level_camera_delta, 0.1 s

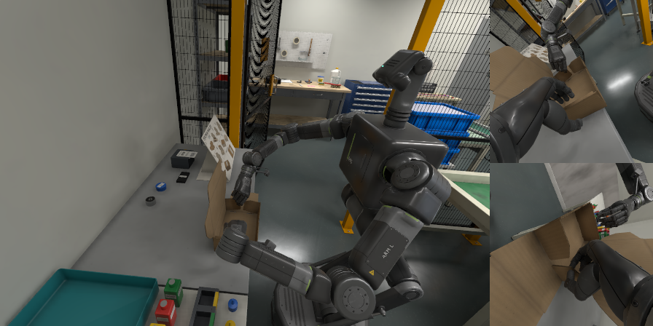R -5 673 798, -47 88 -6, 12 0 -99, 0, tips 18 36 106, 19 50 108, 7 45 63, -10 43 56, -22 42 51. L 14 627 533, 1 97 24, -5 24 -97, 50, tips 15 -15 124, 21 -79 125, 4 -79 125, -12 -80 122, -28 -82 109. Base. Camera 1523, 3 49 87, 100 -5 0

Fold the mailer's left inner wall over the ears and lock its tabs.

R500500500500500500501t503514493i503486489m500499501r500500500l501499501 L498504492511502499499t500500500i500500500m500500500r500500500l500499500 B500500500
